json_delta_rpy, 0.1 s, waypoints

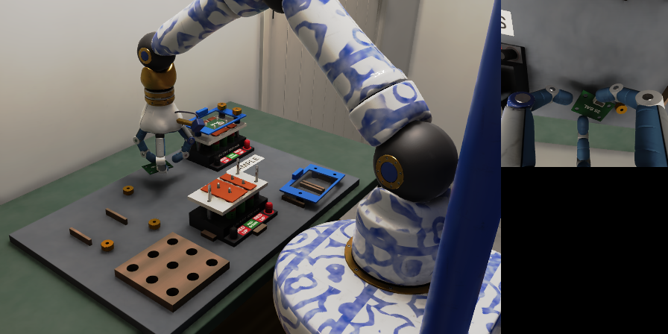R 610 -42 61, 0 0 -100, 34 94 0, 41, tips 0 -27 131, 26 11 133, -27 13 133. Base. Camera -161 666 630, 53 -70 -48, -79 -61 2

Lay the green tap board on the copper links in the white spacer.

{"arm": {"position": {"x": -32.4, "y": -1.3, "z": 20.7}, "rotation": {"roll": 0.0, "pitch": 0.2, "yaw": -0.8}, "grip": 0.19, "thumb": {"thumb_x": 0.0, "thumb_y": -0.3, "thumb_z": 0.6}, "index": {"index_x": -7.6, "index_y": -0.9, "index_z": -2.5}, "middle": {"middle_x": 8.0, "middle_y": -1.7, "middle_z": -2.9}}, "base": {"forward": 0.6, "left": -0.3, "turn_left": 0.0}}
